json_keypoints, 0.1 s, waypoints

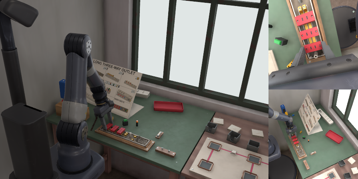R 356 17 47, 0 -28 -96, -100 1 0, 49. Base. Camera -666 -685 882, 79 42 -45, 48 -87 3
{"arm": {"points": [356.0, 50.0, 162.2, 390.4, 16.5, 46.9, 321.1, 17.3, 46.9]}, "base": [0.0, 0.0, 0.000]}

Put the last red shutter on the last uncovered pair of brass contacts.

{"arm": {"points": [355.9, 49.8, 162.1, 395.3, 17.0, 46.6, 316.0, 17.4, 46.6]}}
